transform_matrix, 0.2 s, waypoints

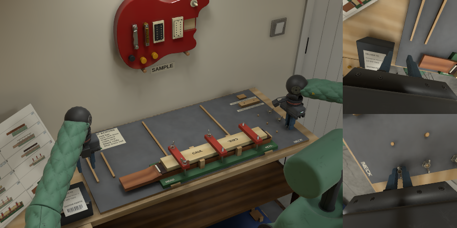R 655 -401 29, 0 0 -100, 100 0 0, 13. L 677 507 133, 0 0 -100, -1 -100 0, 38. Base. Camera -478 721 1150, 74 -35 -57, -44 -90 -1
right matrix: 0.003 1.000 -0.003 0.655 1.000 -0.003 0.000 -0.401 0.000 -0.003 -1.000 0.029; gripper: 0.013
left matrix: 1.000 -0.009 0.000 0.677 -0.009 -1.000 -0.003 0.507 0.000 0.003 -1.000 0.133; gripper: 0.038
base: 0.000 0.000 0.000

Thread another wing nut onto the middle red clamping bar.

right matrix: 0.003 1.000 -0.002 0.655 1.000 -0.003 0.000 -0.401 0.000 -0.002 -1.000 0.042; gripper: 0.000
left matrix: 1.000 -0.009 0.001 0.677 -0.009 -1.000 -0.002 0.507 0.001 0.002 -1.000 0.133
